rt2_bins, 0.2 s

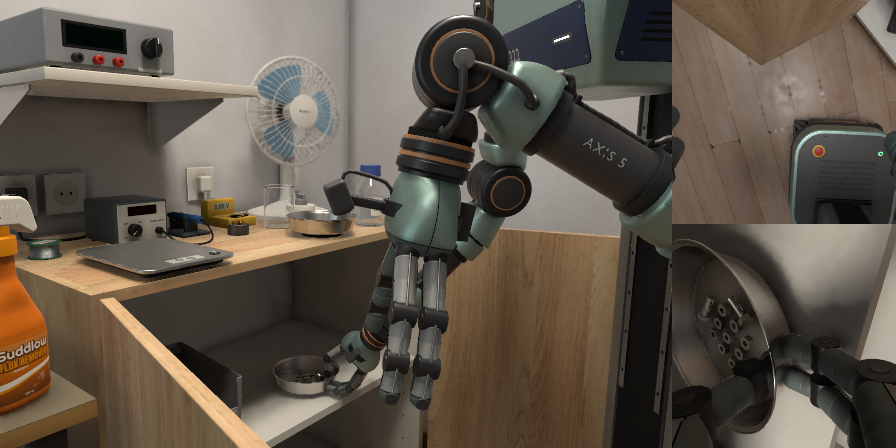R 353 -423 476, 51 -37 -78, -63 46 -63, 0, tips 0 -7 145, 12 6 146, -12 6 146. L 363 268 830, 21 0 -98, 0 -100 0, 126, tips 0 75 145, 12 -74 147, -12 -74 147. Camera 448 708 1005, -9 -98 -16, -100 9 1

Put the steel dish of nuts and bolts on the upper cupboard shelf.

0 128 128 128 128 128 128 255 128 120 131 128 135 130 128 134 130 128 128 128 128 128 128 0 128 128 128 128 128 128 128 128 128
